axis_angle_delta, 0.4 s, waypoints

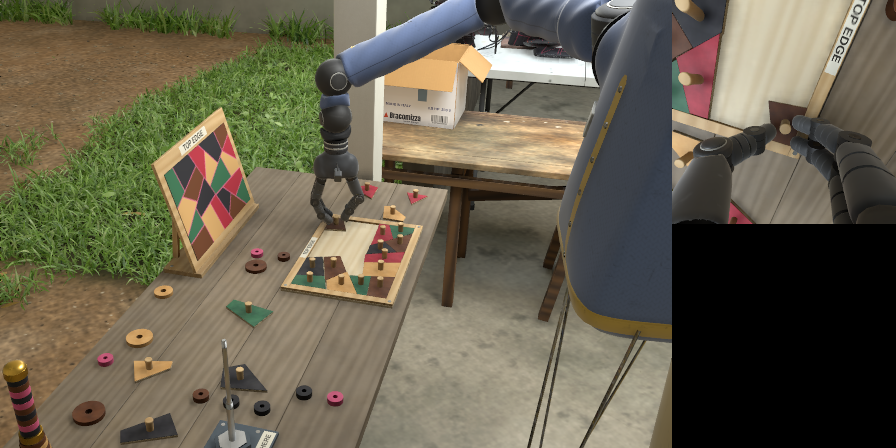R 648 -602 38, -1 0 -100, 99 17 -1, 19, tips 0 -22 177, 15 20 178, -15 20 178. Base. Camera 358 1130 966, 15 -87 -48, -99 -17 0

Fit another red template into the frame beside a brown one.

position: -0.3 -0.4 3.1; gripper: 1.9; thumb: 0.0 0.0 0.0; index: 0.0 0.0 0.0; middle: 0.0 0.0 0.0
base: 0.0 0.0 0.0
